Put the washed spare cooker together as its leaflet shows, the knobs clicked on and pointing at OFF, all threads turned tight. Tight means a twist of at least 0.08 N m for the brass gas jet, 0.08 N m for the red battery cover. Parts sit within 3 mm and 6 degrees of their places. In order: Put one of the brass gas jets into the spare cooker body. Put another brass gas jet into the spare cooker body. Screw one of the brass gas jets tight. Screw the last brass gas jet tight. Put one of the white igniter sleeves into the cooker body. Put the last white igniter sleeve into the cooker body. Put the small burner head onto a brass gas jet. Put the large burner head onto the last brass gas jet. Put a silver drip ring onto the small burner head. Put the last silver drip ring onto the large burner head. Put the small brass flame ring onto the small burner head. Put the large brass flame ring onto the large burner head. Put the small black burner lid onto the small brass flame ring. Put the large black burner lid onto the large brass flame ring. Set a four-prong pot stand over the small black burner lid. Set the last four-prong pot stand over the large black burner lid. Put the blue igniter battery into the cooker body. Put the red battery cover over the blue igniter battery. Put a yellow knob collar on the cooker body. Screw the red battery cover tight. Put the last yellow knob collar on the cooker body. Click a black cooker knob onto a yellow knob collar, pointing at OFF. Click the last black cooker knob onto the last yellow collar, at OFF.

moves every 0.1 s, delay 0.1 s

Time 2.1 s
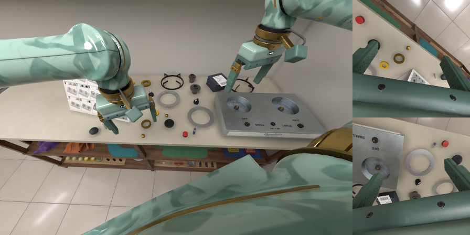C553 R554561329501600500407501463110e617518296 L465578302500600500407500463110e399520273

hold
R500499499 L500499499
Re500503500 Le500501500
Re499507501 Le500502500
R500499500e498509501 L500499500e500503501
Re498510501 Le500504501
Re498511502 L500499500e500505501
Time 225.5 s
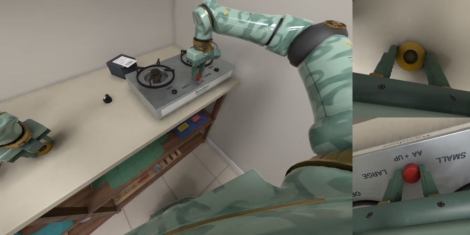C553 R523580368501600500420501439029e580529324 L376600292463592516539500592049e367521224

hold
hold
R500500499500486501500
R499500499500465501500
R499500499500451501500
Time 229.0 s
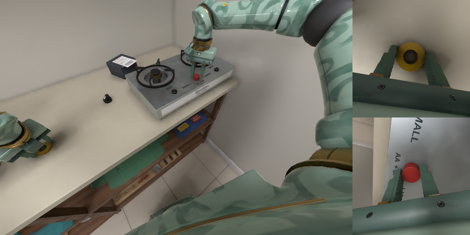C553 R522580369500600500410500543029e577515323 L376599292463592516539500592049e367521224

hold
R500500500500514500500
R500500500500535500500
R500500500500549500500
R500500500500553499500
R500500499500554499500
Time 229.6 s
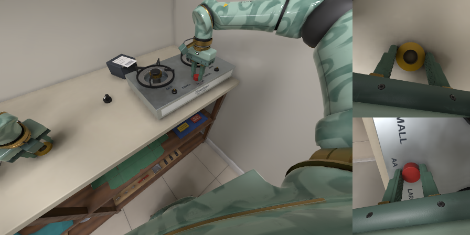C553 R522580369500600500436500577029e578516323 L376599292463592516539500592049e367521224

R500500499500554499500
R500500499500554499500
R500500499500554500500
R500500499500554500500
R500500499499554499500
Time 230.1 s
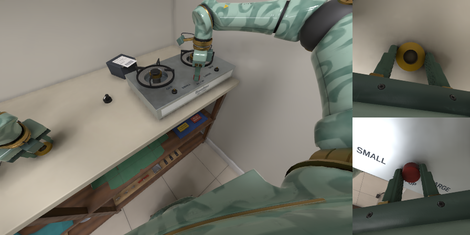C553 R522580369500600500531500595029e579518323 L376599292463592516539500592049e367521224

R500500499499553500500
R500500499500553500500
R500500499500554499500
R500500499500554499500
R500500499500554499500e500502500
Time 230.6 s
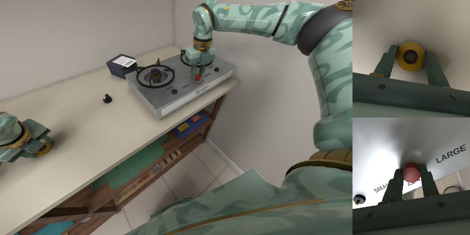C553 R522580369500600500597500526029e579521323 L376599292463592516539500592049e367521224

R500500499500554499500
R500500499499554499500
R500500499499554499500
R500500499499554499500
R500500499499554499500
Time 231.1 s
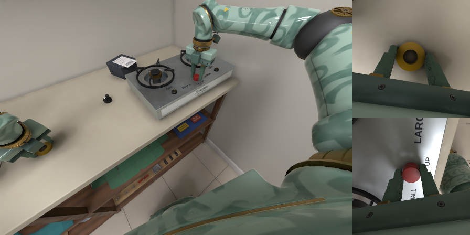C553 R522581369500600500574501433029e580523324 L376600292463592516539500592049e367521224

R500500499499553499500
R500500499499553499500
R500500499499554500500
R500500500499554500500
R500500500499540500500
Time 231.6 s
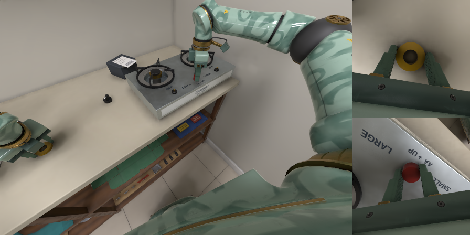C553 R522581369500600501484501401029e580527324 L376600292463592516539500592049e367521224

R500500500499519500500
hold
hold
R500500500500499500511
hold
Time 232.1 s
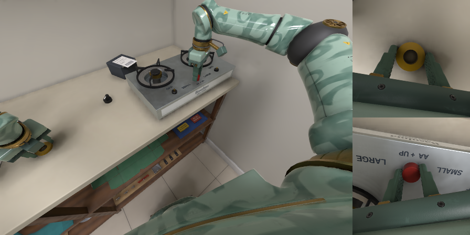C553 R522581369500600500450500414029e580528325 L376600292463592516539500592049e367521224

hold
hold
R500499499500495501500
R500499499500476501500
R500499499500457500500
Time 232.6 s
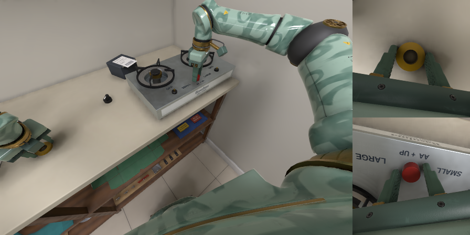C553 R522581369500600500456500410040e580528324 L376600292463592516539500592049e367521224

R500499499500448500500
R500500500500446500500e499490499
R501500500500446501500
R500499500500446501500
R500499499500446500500
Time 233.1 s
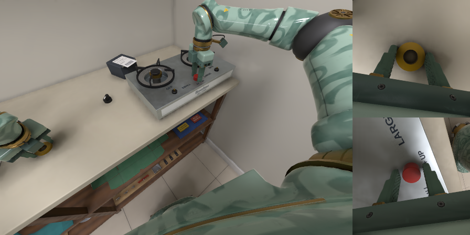C553 R523581369500600500549500413040e579524324 L376600292463592516539500592049e367521224

R500499499501446500500
R500499499500447501500
R500500500500447501500
R500500500500446501500
R500499499500446500500
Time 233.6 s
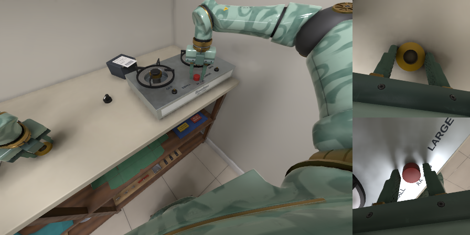C553 R522581369500600500600500493040e579522324 L376600292463592516539500592049e367521224

R501499499501446500500
R500499499500446501500
R501499500500446501500
R500499500500446501500
R500500499500446501500
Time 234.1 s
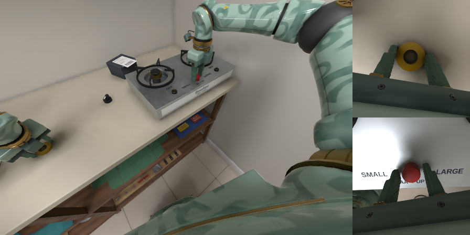C553 R522580369500600500559500581040e579519323 L376600292463592516539500592049e367521224

R500500500500447500500
R500499500500447500500
R500499499500446501500
R501500499500446501500
R501500500500446501500
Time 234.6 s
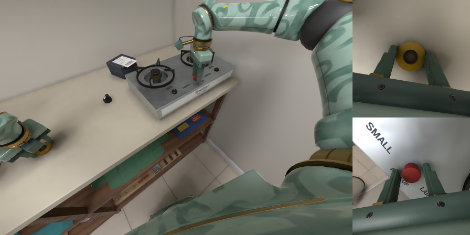C553 R522581369500600500465500593040e578518323 L376600292463592516539500592049e367521224

R500499500500446500500
R500499499500451500500
R500499499500471500500
R500500500500490500500
hold
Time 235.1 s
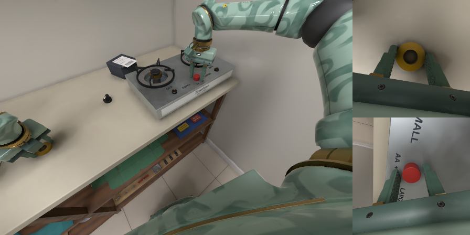C553 R522580369500600500410500543040e578516323 L376600292463592516539500592049e367521224

R500500499500500500477
hold
hold
R500499500
R500499500500506500500
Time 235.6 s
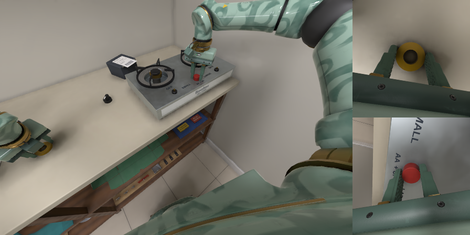C553 R522581369500600500410500543029e578516323 L376600292463592516539500592049e367521224

R500499500500525500500
R500499500500543500500e501498499
R500499500500552500500
R501499500500554499500
R501499500500554499500
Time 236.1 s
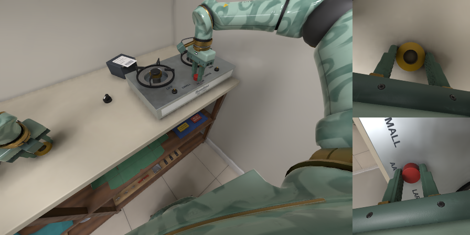C553 R522580368500600500453500588029e578516323 L376599292463592516539500592049e367521224

R501499500500554499500
R501499499500554499500
R501499499500554499500
R500499499499554499500
R500499499499554499500
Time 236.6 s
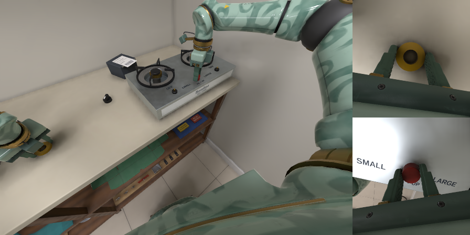C553 R522580368500600500549500587029e579518323 L376599292463592516539500592049e367521223

R500499499499554499500
R500499499500554499500
R500499499500553499500
R500499499500553500500
R500499499500554499500
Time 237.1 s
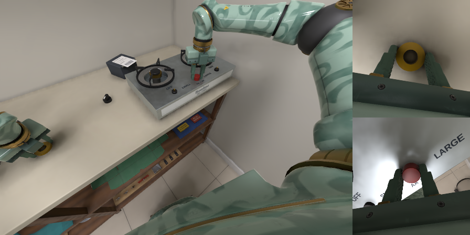C553 R522580369500600500600500507029e579520323 L376599292463592516539500592049e367521223

R500499499499554499500
R500499499499554499500
R500499499499554499500
R500499499499554499500
R500499499499554499500
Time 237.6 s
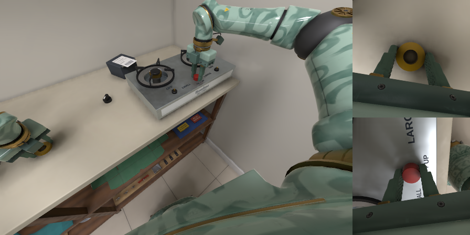C553 R523581369500600501559501419029e580523324 L376599292463592516539500592049e367521223

R500499499499553499500
R500499499499553499500
R500499499499554500500
R500499500499549500500
R500499500499530500500
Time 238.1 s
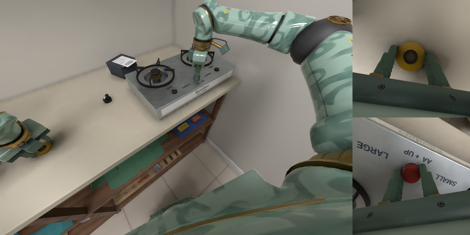C553 R523581368500600501474501403029e580527324 L376599292463592516539500592049e367521223

hold
hold
R500499500500500500511
hold
hold
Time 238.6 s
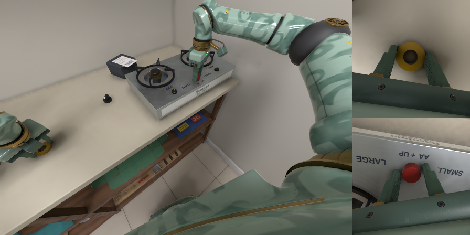C553 R523580369500600501449501414040e580527324 L376599292463592516539500592049e367521224

R500500499499486500500
R500500499499465501500
R500499499500452501500
R501499500501449500500
R500499500500448500500e498490499
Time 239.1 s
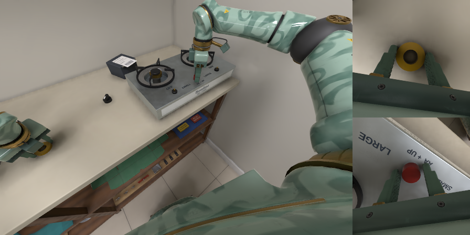C553 R523580368500600500499500400040e580526324 L376599292463592516539500592049e367521223

R500500499500448500500
R500499499500448501500
R500500499500448501500
R500499500500448501500
R500499500501448500500
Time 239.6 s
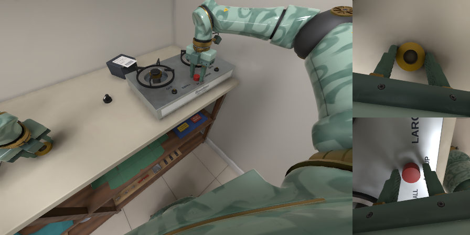C553 R522581369500600500582500442040e579523324 L376600292463592516539500592049e367521224

R500499500501449500500
R500500499500449501500
R500499499500448501500
R501499500500448500500
R500499499500448500500
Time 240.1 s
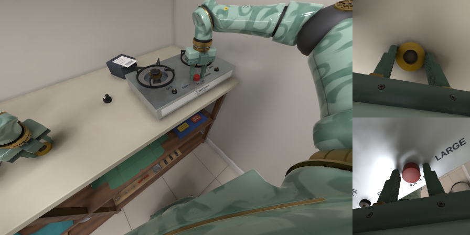C553 R522581369500600500594500534040e579521323 L376600292463592516539500592049e367521224

R500500499500448501500
R500500500500448501500
R501499500500448501500
R501499500500449500500
R500499499500449500500
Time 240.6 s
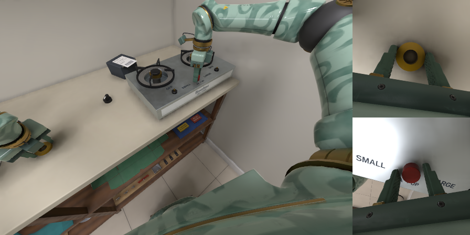C553 R523581369500600500526500597040e578519323 L376600292463592516539500592049e367521224

R500499499500448501500
R500500500500448501500
R500500500500448501500
R500499499500448500500
R500499499500448500500
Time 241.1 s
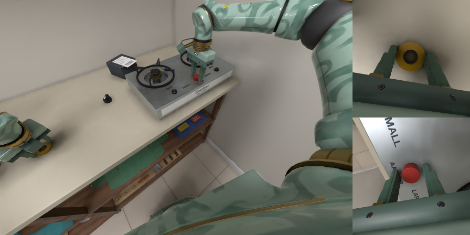C553 R522581369500600500436500577040e578517323 L376600292463592516539500592049e367521224

R500499500500449501500
R500500500500462501500
R501500500500482500500
hold
R500499499500500500477
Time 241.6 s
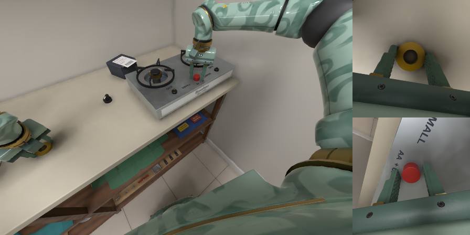C553 R523581369500600500403500523040e578516323 L376600292463592516539500592049e367521224

hold
hold
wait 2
R500499499500513500500
R500499499500532500500e501498499
R500499499500545500500
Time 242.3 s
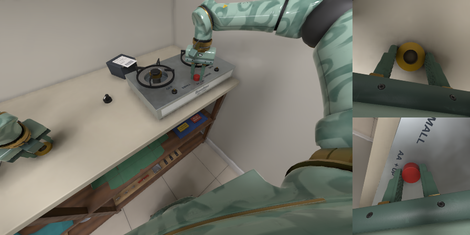C553 R522581369500600500405500530029e578516323 L376600292463592516539500592049e367521224

R500499499500549499500
R500499499500549499500
R500499499500549499500
R500499499500549499500
R500499499500549499500
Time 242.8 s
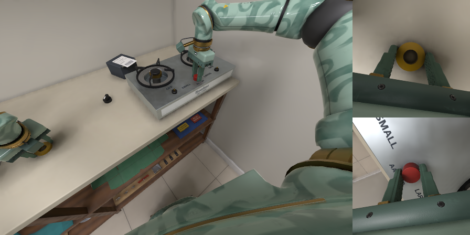C553 R522581369500600500462500593029e578517323 L376599292463592516539500592049e367521224

R500499499500549500500
R500499499500549500500
R500499499499549499500
R500499499499549500500
R500499499500549500500
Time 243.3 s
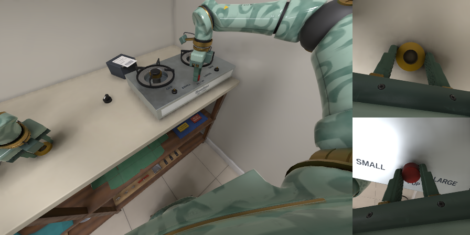C553 R522581368500600500542500591029e579519323 L376599292463592516539500592049e367521223

R500499500500549500500
R500499500500549500500
R500499500500549499500
R500499500500549499500
R500499500500549499500
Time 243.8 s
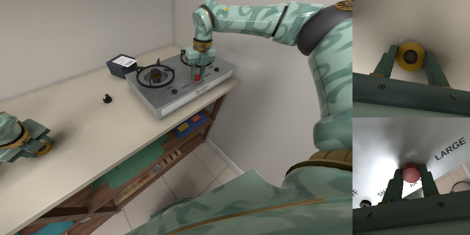C553 R522581369500600500599500514029e579521324 L376599292463592516539500592049e367521224

R500499500500549499500
R500499500500549499500
R500500500499549499500
R500500500499549499500e499501500
R500499500499547499500
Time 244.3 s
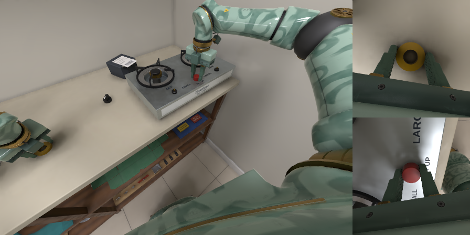C553 R522581369500600500572500430029e580524324 L376599292463592516539500592049e367521224

R500499500499544499500
R500499500499541499500
R500499500500538500500
R500499500500535500500
R501499500499532500500
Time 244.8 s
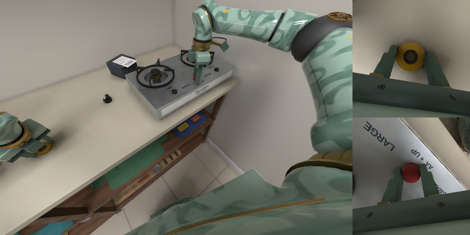C553 R522581369500600501502501400030e580525324 L376599292463592516539500592049e367521224

R500500500499523500500
R500500500500511499500
hold
R501500499500501500500
hold
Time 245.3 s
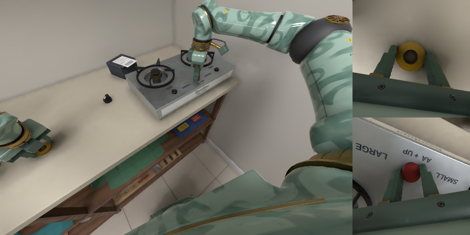C553 R522581369500600500470500405029e579526324 L376599292463592516539500592049e367521224

R501500499500501500511
hold
hold
R500493500500499500500 L502493500
R500482500500498500500 L504484501500502500500
R503477500500488498500 L514478506500505500500
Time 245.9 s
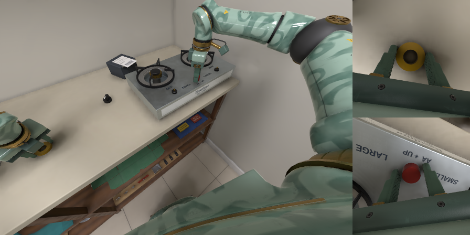C553 R523580369500600500470500405040e580526324 L376599292463592516539500592049e367521223

R508479502499472496500 L528478513500508500500
R513484505500459494500 L539480518500512500500
R517488507501453493500 L544481521500515500500
R519490508502450493500 L546483521500517500500e515485528
R518492508504449493500 L547484521500517500500e517485529
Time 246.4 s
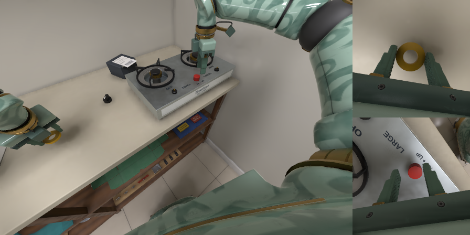C553 R526571370507600501515500401040e579518323 L389589298465591521552500585049e371515231

R517495509505449494500 L546486521500518499500e517489527
R516496509506449495500 L545488520500519499500
R515496509507449497500 L543489520500519499500
R515496509508449498500 L543489519500518500500
R514497509508449499500 L542489519500518500500
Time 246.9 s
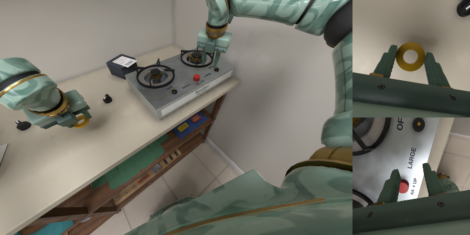C553 R536568375509598519589500454040e588515318 L414581310474592531577501564049e380509246

R514497508508449500500 L542490519500519499500
R514497508507449502500 L541491518500519499500
R515498507507450504500 L541491518501518500500
R514499506506456505500e519509487 L542492518501518500500e523496520
R513498505505466504500 L543492518500518499500e524497520
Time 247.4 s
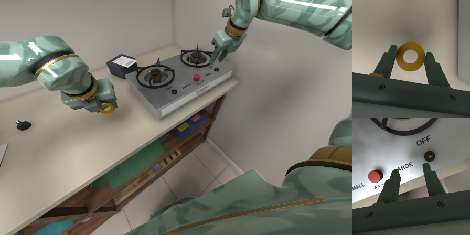C553 R544567380481594530585500553040e603521310 L439576321487592538595501531049e391507258

R509498504503478503500 L542492519500518499500
L543492519500519499500
L545493520500519499500
R500499499 L547493520501518500500
L549494520501518500500
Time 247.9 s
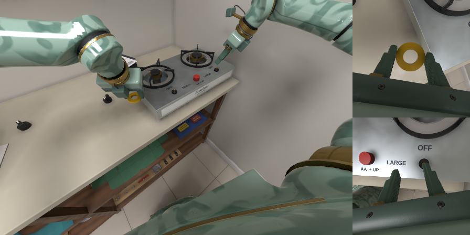C553 R548567382468591525562500579040e606523308 L462572332501592539600500497049e404507268

L550495521501517499500
L549498521500516499500
L546500520501514499500
L537504516501511499500
L524508510501507500500
